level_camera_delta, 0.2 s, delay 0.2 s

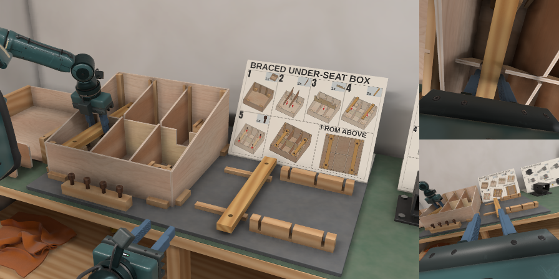R -91 541 724, 41 0 91, 91 0 -41, 40. L -328 616 1335, 7 97 24, 92 3 -40, 37. Base. Camera 723, 0 44 90, 100 -1 0

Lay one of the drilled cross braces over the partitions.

R500500500 L499502501499499496463 B500500500
